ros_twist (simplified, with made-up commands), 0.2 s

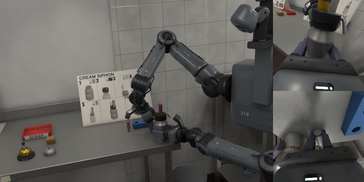R 243 -485 868, -30 17 -94, -50 -86 0, 26. L 271 -407 900, -2 -99 -14, -100 2 0, 70. Base. Camera 1165 421 1504, -64 -70 -31, -72 69 -8

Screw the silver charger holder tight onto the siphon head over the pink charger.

right_twist: {linear: {x: 0.010, y: -0.003, z: 0.079}, angular: {x: 0.10, y: -0.07, z: 0.04}}
right_gripper: {position: 0.000}
left_twist: {linear: {x: 0.000, y: 0.000, z: 0.000}, angular: {x: 0.00, y: 0.00, z: 0.00}}
left_gripper: {position: 0.060}
cmd_vel: {linear: {x: 0.000, y: 0.000}, angular: {z: 0.00}}
